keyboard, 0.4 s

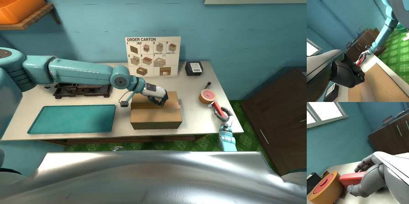R 452 629 323, -26 25 93, 96 0 27, 40, tips 15 19 124, 21 74 125, 4 74 126. L 36 425 253, 26 96 0, -96 26 0, 0, tips 15 -41 124, 21 -51 126, 4 -50 125. Base. Head 0 58. Camera 661, 0 85 52, 100 0 0

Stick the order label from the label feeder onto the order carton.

R> d5 r22 s16 e1 j1 x7 thumb 0 6 0 index 0 -3 0 middle 0 -4 0
